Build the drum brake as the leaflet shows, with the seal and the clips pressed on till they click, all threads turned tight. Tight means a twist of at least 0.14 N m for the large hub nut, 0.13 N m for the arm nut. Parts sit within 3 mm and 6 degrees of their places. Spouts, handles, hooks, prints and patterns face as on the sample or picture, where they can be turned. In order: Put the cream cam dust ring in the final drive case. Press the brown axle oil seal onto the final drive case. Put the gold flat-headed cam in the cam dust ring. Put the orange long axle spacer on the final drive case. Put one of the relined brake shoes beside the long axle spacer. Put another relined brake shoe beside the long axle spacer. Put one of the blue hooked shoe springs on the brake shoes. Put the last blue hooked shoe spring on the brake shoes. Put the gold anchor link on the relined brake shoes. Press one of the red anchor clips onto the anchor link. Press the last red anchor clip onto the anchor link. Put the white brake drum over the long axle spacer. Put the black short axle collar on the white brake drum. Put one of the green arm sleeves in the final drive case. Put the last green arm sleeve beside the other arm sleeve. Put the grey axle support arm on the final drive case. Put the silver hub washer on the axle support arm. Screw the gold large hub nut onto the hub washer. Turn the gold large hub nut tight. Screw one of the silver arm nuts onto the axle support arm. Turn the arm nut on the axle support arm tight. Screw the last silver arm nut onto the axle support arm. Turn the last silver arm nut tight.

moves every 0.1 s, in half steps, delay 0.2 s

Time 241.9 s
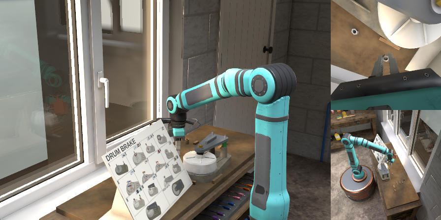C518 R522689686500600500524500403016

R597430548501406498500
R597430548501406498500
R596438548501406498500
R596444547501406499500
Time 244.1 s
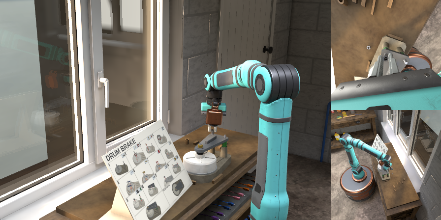C518 R559674705500600500600500494016

hold
R500502498
hold
hold
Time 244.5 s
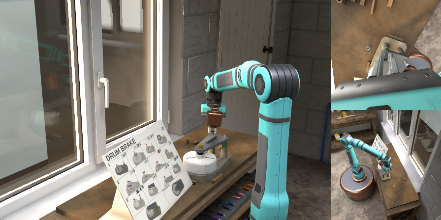C518 R559675705500600500600500494016

R500500498500528500500
R500500498500562500500
R500500498500600500500
R502500498500626500500
R501500497500642500500
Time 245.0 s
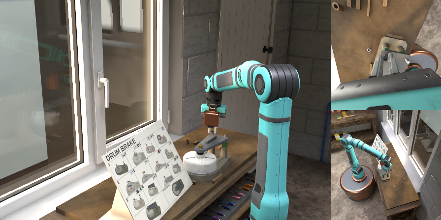C518 R559675705500600500595500469016

R501500497500648500500
R500500497500652500500
R501500498500652500500
R501500498500654500500
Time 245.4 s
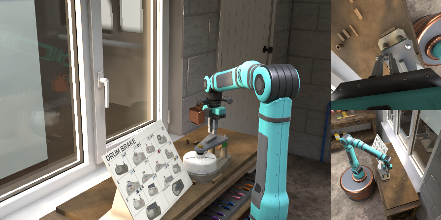C518 R559675705500600500546500411016

R501500498500654500500
R500500498500654500500
R500500498500654500500
R501500497500654500500
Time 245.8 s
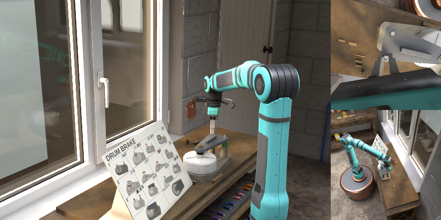C518 R559675705500600500465500406016

R501500497500654500500
R501500499500652500500
R501500498500652500500
R501500498500654500500
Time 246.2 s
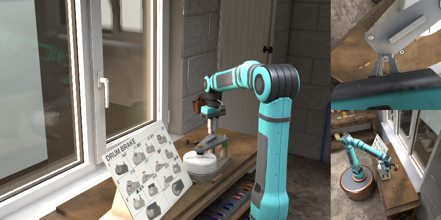C518 R559675705500600500404500473016

R500500498500654500500
R500500498500654500500
R501500498500654500500
R501500497500654500500
